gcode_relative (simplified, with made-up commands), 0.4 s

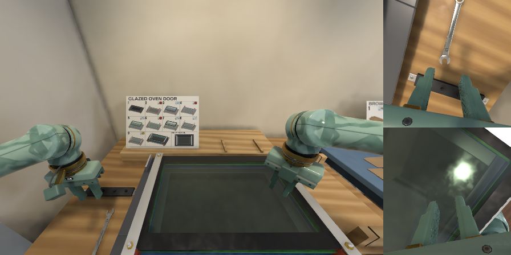R 437 -263 187, 0 0 -100, -72 -69 0, 24. L 436 318 153, 0 0 -100, -14 99 0, 35. Base. Head 0 30. Camera 196 0 537, 87 0 -50, 0 -100 0

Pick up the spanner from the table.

T2 G91 G1 X0.5 Y0.0 Z-63.0
